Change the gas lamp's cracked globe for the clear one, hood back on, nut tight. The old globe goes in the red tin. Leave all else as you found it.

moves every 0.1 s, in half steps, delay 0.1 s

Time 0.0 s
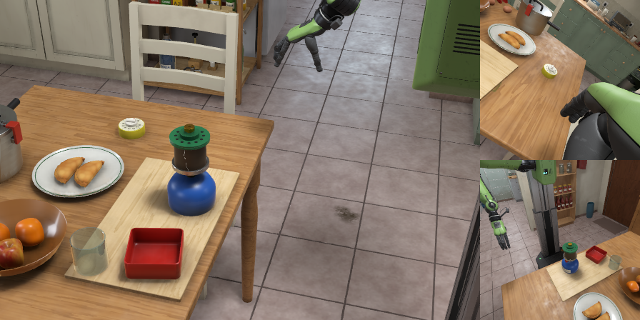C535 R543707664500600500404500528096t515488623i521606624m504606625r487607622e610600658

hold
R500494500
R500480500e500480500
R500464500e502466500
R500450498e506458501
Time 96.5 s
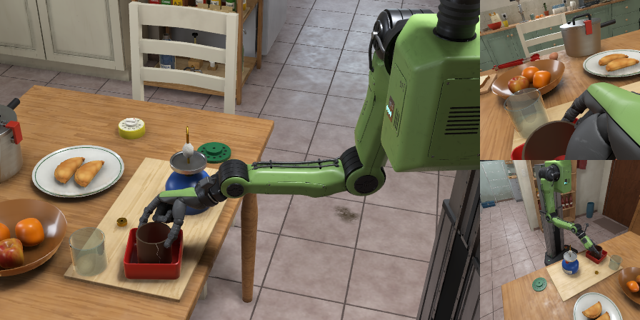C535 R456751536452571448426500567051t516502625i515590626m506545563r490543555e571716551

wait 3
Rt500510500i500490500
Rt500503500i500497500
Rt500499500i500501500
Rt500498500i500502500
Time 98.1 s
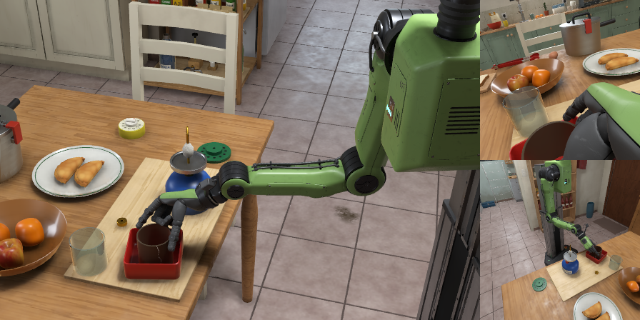C535 R456751536452571448426500568066t515492624i515602625m506543573r490540565e572716552

R516458518500504500500t500499500m500501500
R518454519500504500500r500500501
R503462515m500500499
R479474511500502502500
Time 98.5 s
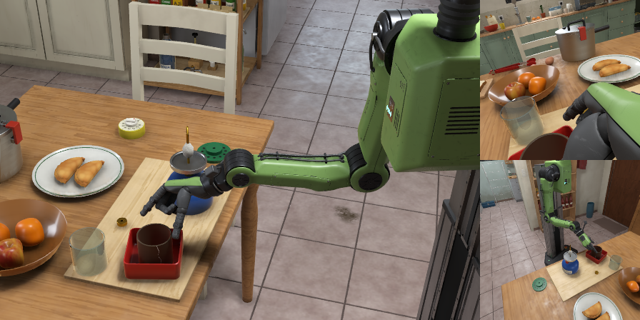C535 R459743540451571449428500569067t515491624i515603625m506544574r490540566e574716556

R451486507500502502500
R429494505500502502500
R407498502500502500500
R397502502500502500500
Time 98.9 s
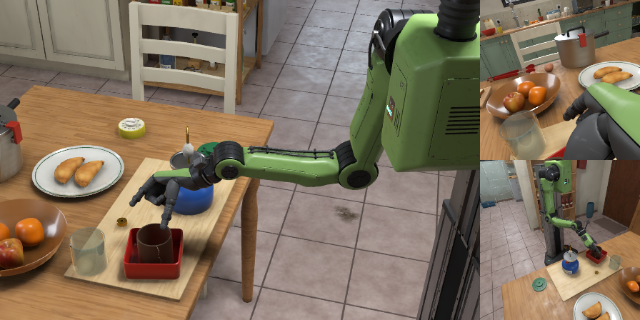C535 R447740542449570450429499571067t515491624i515602625m506543574r490540566e560714554

R405504502500502498500
R422504500
R447506497
R468508496500500500500
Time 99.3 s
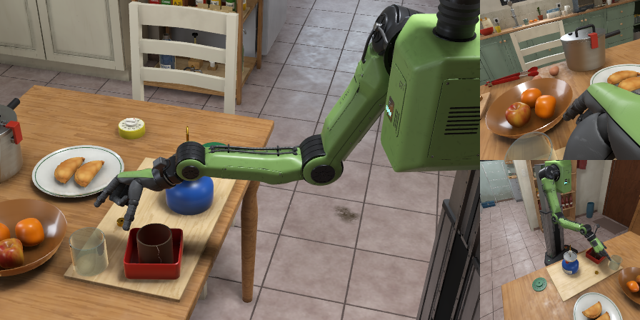C535 R428741541449571450430500571067t515491624i515602625m506543574r490540566e543708551

R486506497
hold
hold
hold
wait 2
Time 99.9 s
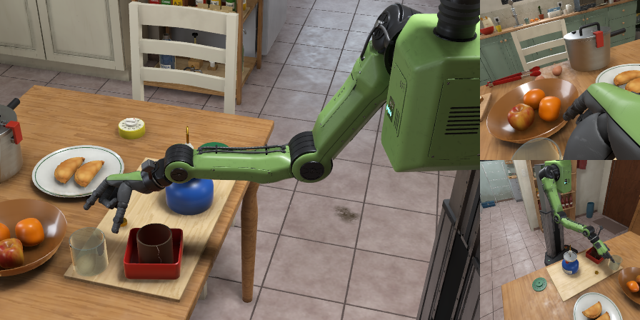C535 R426742540450571450430500571067t515491624i515602625m506543574r490540566e542707550

R491510494500498500500
R483522486
R477530476500496500500
R476536473500494500500
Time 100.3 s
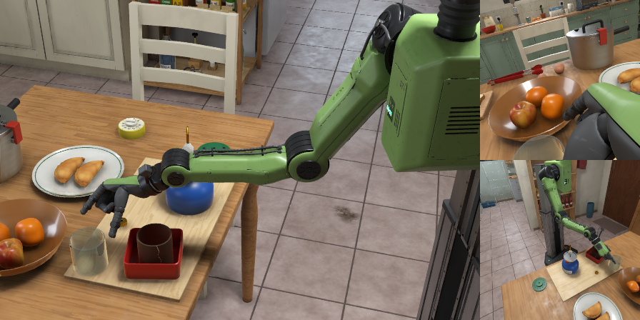C535 R423746538451571449428500570067t515491624i515602625m506543574r490540566e538705548

R479532476
R483524484500496500500
R488516489
R492512492
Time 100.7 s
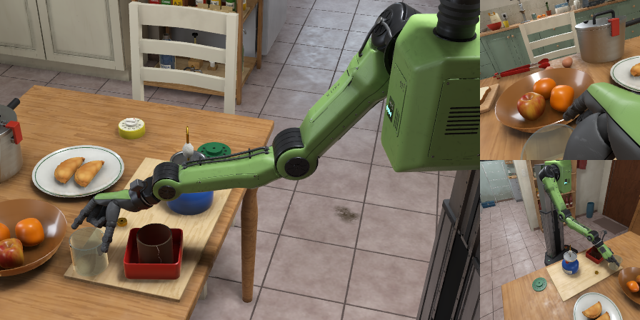C535 R419752533452571448426500568067t515491624i515602625m506543574r490540566e532701545

hold
R500502498
hold
Rt500510501i500490501
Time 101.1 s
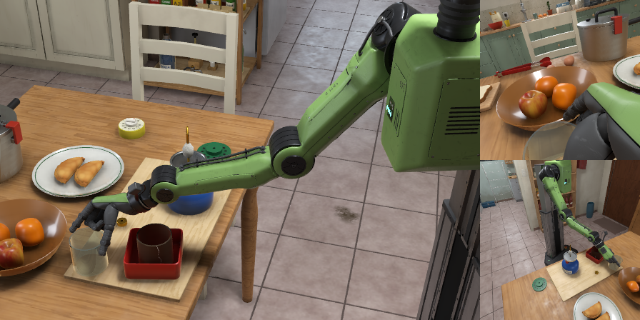C535 R418752533452570448426500568067t515491624i515602625m506543574r490540566e531700545

Rt500513501i500487501
Rt500512500i500488500
Rt499499500i500502500
Rt499502501i500498501m500500499r500500499
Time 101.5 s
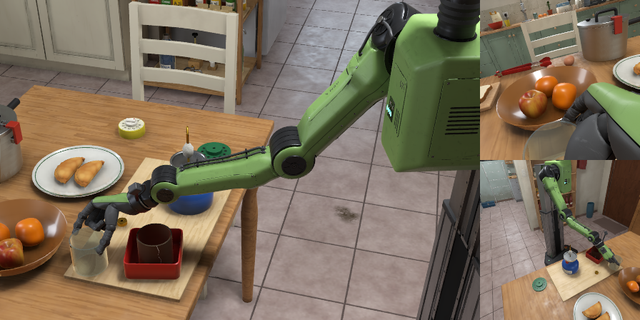C535 R418752533452571448426500568053t516500625i515592625m506543574r490540566e531700545

Rt500509502i501491502m500500497r500500497
Rt500513501i501487501
Rm500500497r500500497
Rm500500497r500500497
Rt500511500i500489500m500500497
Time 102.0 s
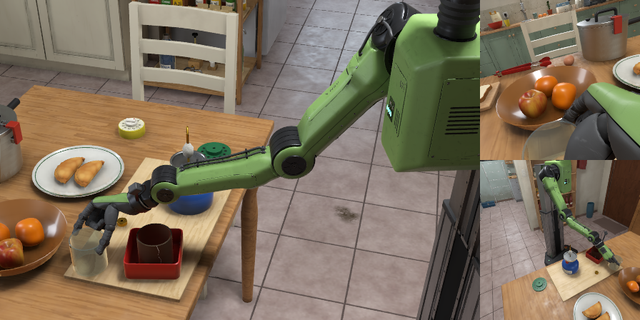C535 R418753533452571448426500568051t515501625i515591626m506543569r490541562e531700545

Rm500500497r500500497
Rt500512500i500488500m500500497r500500497
hold
R498492500m500500497r500501497
R498476500
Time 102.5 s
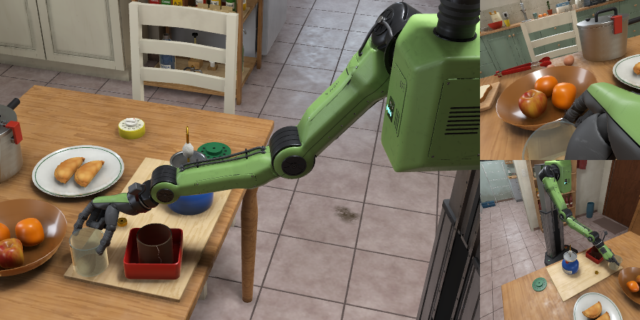C535 R418752533452571448426500568051t515501625i515590626m506544566r490541558e531700545

R502452507500502500500
R508434518498504500500t501512501m500501498r500501499
R517422539498510500500
R532416563498514500500
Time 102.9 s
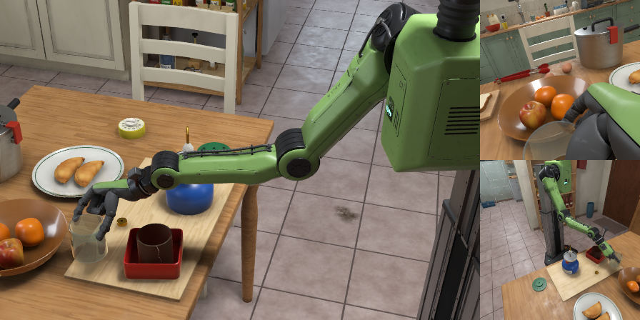C535 R420739537450570449429501570051t514501625i515590626m506544563r490542556e536703548

R545418577496518499500
R552422583496522499500
R558424584498522500500
R561424581500524498500
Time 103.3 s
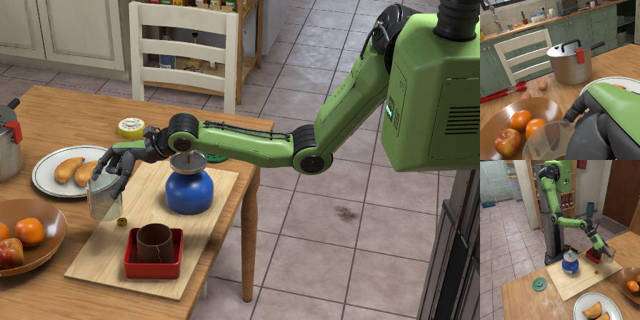C535 R431723555444570456441503580051t514501625i515590626m506545563r490542556e545707561

R563426579500524498500
R566426578500526500500
R568426574500528500500
R571424571502530500500
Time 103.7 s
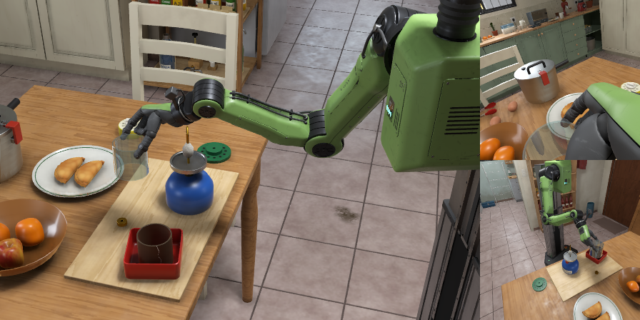C535 R445707572437570467457503590051t514501625i515590626m506545563r490542556e553704577

R569430564504528501500
R561440556504526501500
R545454542504522501500
R532466530502516500500
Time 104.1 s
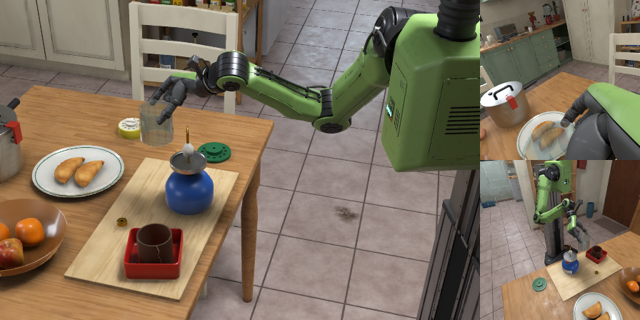C535 R458694584432570481474501597051t514501625i515590626m506545563r490542556e557698591

R519480517502510500500
hold
hold
R500498500
R500498500
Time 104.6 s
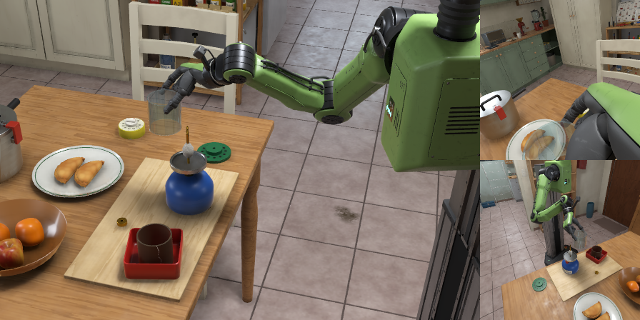C535 R460692587431570485478500598051t514501625i515590626m506545563r490542556e558696594

R507500504500502500500
R518504509500504500500
R535512517500508498500
R550520524500512498500t502512501r499501500
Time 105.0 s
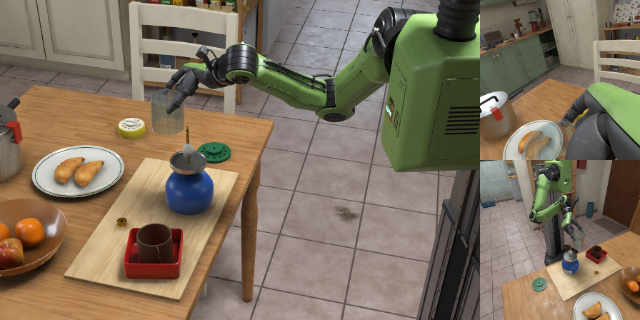C535 R464693589431571487482500598051t514501625i515590626m506545563r490542556e561695597

R550532524500508498500
R538550520500500498500
R521566513500490498500
R509574506500482498500
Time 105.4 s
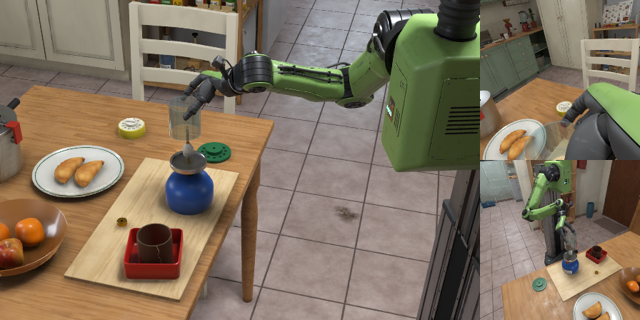C535 R472703593431572488482499598051t515501625i515590626m506545563r489543556e574690605

R501570502500480500500
R500560502500480500500
R500546500500484500500
R500532498500488500500
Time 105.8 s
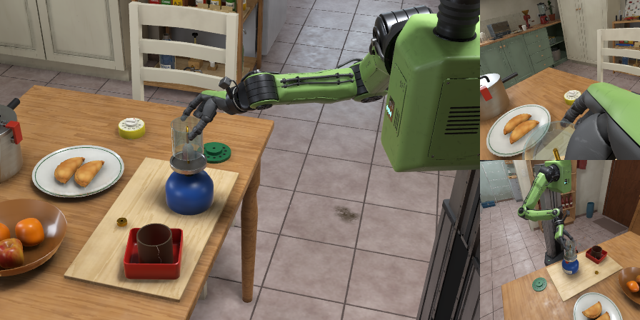C535 R472716594434572479469500595051t515501625i515590626m506545563r489543556e581689607

R500518498
hold
R500502500500500500500
hold
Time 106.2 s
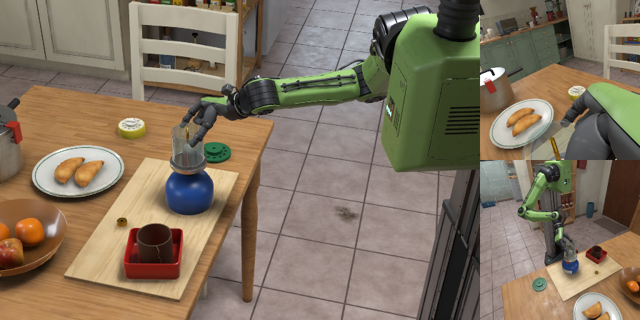C535 R472719594434572477466500594051t515501625i515590626m506545563r489543556e582689607

hold
R502506499500498500500
R502512499500494500500
R500516498500494500500
R500514500500494500500
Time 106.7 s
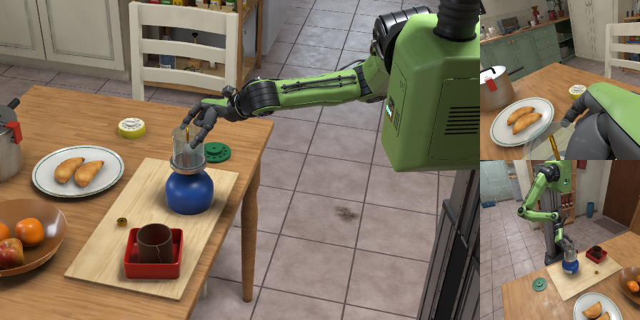C535 R472720594435572475464500593051t515501625i515590626m506545563r489543556e583689607

hold
R502502500t500512501
hold
hold
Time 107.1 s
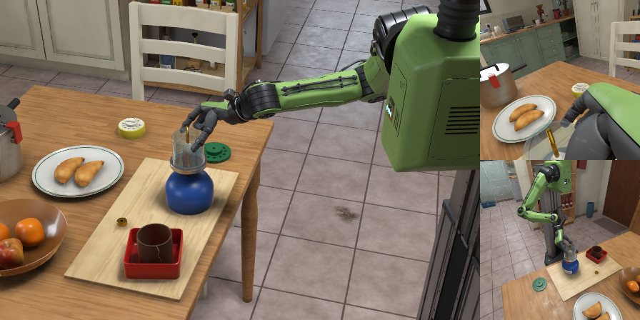C535 R472722594435572474462500593053t515500625i515591626m506545563r489543556e583689607

Rt500509501i501492501
Rt500503500i500497500
Rt500499500i500501500
Rt500498500i500502500
Rt500497500i500503500
Rt500496500i500504500
Rt500494499i500507499m500499505r500498504
Rt500495499i500507499m500498507r500499505
Rt500496499m500499509r501499505
Rm500500506r501499505
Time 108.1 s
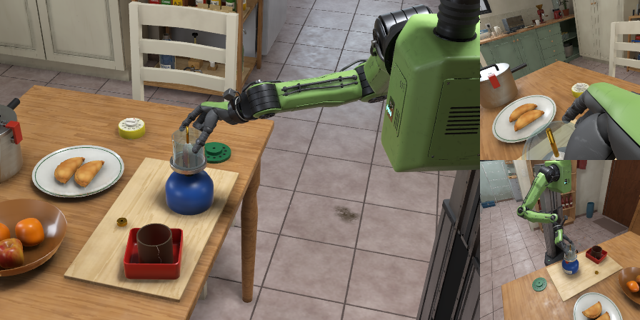C535 R472722593435572474462500593063t515493624i514601625m506543568r489542560e583689607

Ri501501500m500501504r500499505
Rt500499500r500499504
hold
Rm500500501
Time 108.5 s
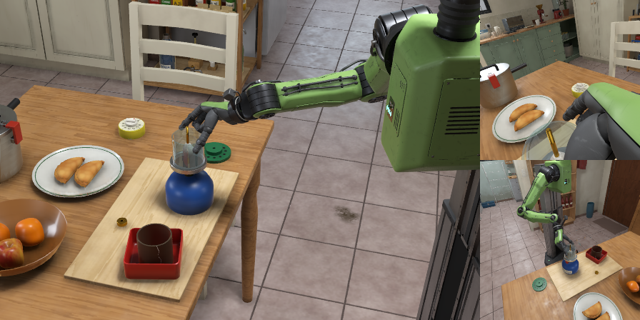C535 R472722594435572474462500593067t515491624i515602625m506544574r490541566e583689607

R500498500
R508484502500504500500
R517468504500510500500
R525456506500516500500
R529456509500518498500t500506500i500496500
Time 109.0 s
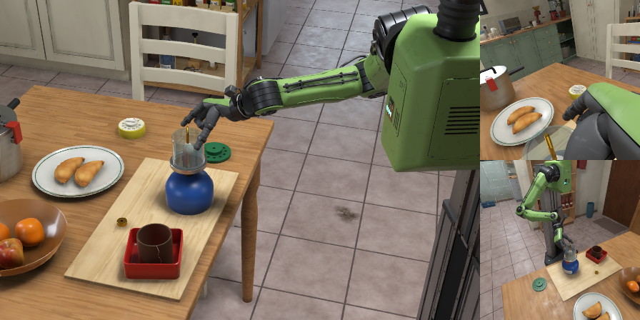C535 R475717594434572477467500594067t515491624i515602625m506544574r490541566e583684611

R534478512505512495500t500513500i500488500
R537506519511502490500t500513500i500488500
R535542535514492485500t500512500i500488500
R528568552512486482500t500505500i500495500
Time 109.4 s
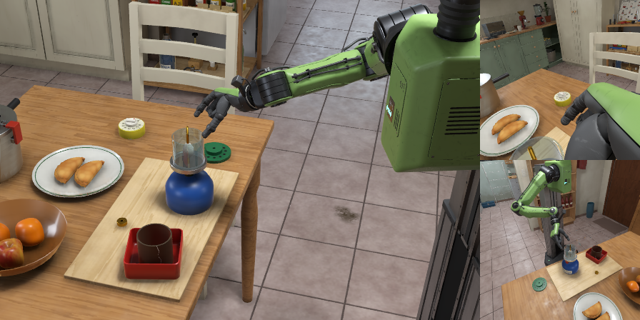C535 R482715598437576484472496596048t515504624i515590625m506544574r490541566e585674617

R517580572510486486500t500510500i500490500m500500498r500500498
R508584586504488491500t500503500i500498500m499500500r500499500
R506582594499492496500t500508500i500493500m500500499r500500499
R509576599496494499500t500498500i500502500m500500501r500500501
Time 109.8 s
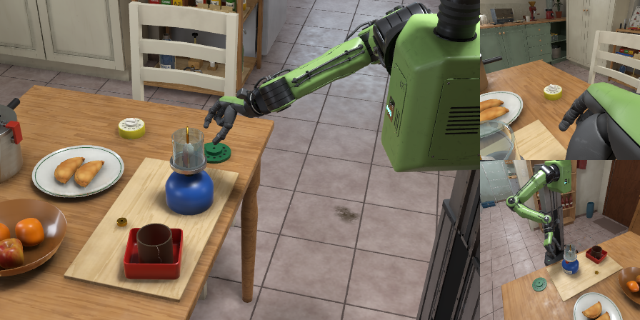C535 R485733614446582483462494592036t515512624i515582625m506544573r490540565e588669620

R514570604493494502500t500497500
R519566608492496506500
R524560607489498510500
R528556604490502514500
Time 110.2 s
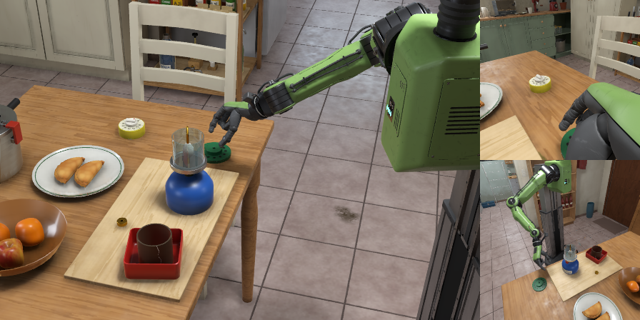C535 R489747637444579476459498591039t515510624i515584625m506544574r490540566e589673618

R528548589492506515500
R522544569495510513500
R509536541498510510500
R499528520499510506500
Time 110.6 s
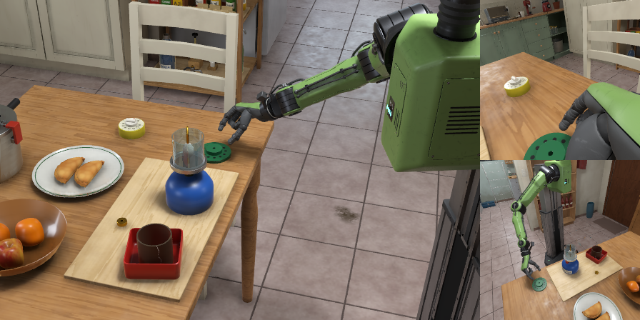C535 R495757654436572474463500593039t515509624i515584625m506544574r490540566e585683612

R496514509
R497504503500504500500
hold
hold
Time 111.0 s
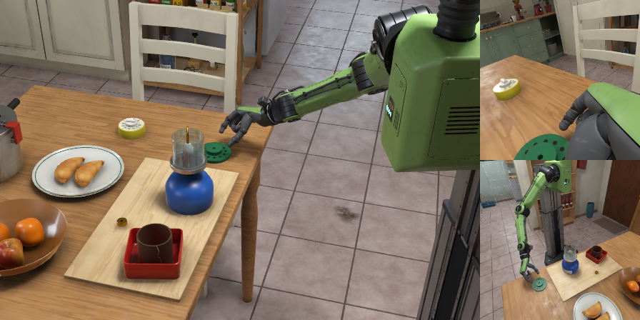C535 R494760656433571476467500594039t515509624i515584625m506544574r490540566e583685610

R487512495500506500500
R475526492500510500500
R467534490500512500500
R467532492500510500500
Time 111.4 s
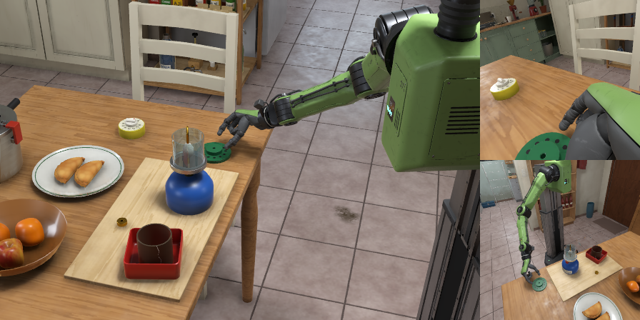C535 R491764655432571480471500596039t515509624i515584625m506544574r490540566e578690605

R475526494500508500500
R483518496500506500500
R491508496
R496502499
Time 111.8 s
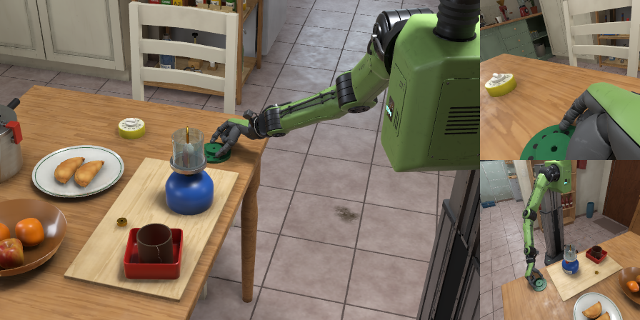C535 R486769654431570483477500597039t515509624i515584625m506544574r490540566e572694601

hold
Rt499505500i499496500
Rt499507500i499493500
Rt499506500i500495500
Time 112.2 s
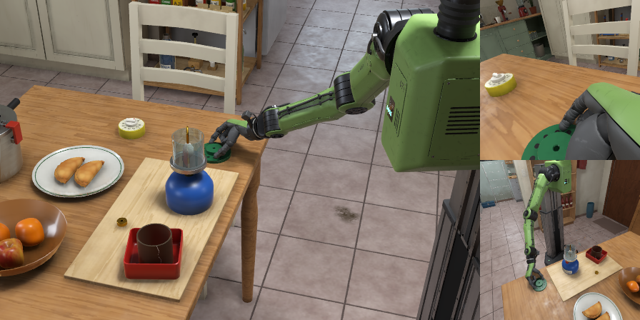C535 R485769654431570483477500597037t516511624i515582625m506544574r490540566e571694601

Rt500512499i501489499m500500497r500500497
Rt501518497i502483497
Rt500517497i501484497m500500497r500500497
Rt500517497i501483497m500500497r500500497
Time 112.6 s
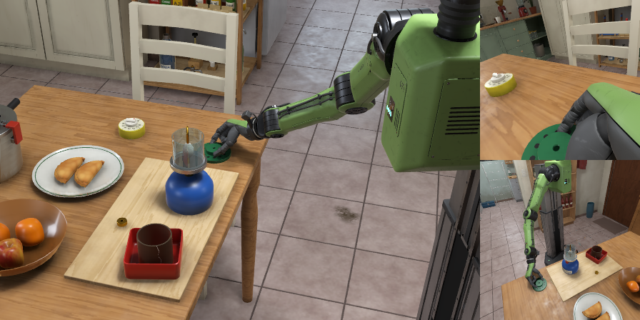C535 R485769654431571483477500597026t516518624i516575625m506544571r490540563e571694601

Rm500500497
Ri502483497m500500497r500500497
Rm500500497r500501497
hold
R500498498m500500497r500501497
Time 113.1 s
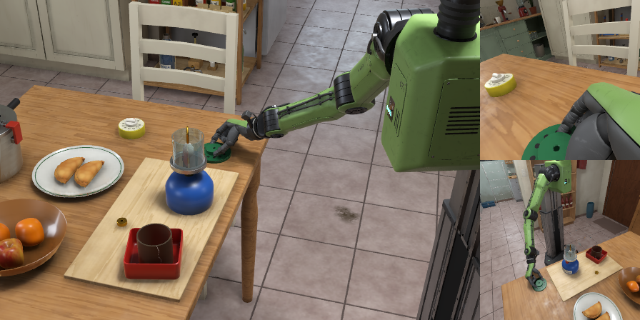C535 R485769654431570483477500597025t516518624i515574625m506544567r490541559e571694601

R500488498500498500500
R498472500m500500497r500501498
R494450499500498500500
R490432489
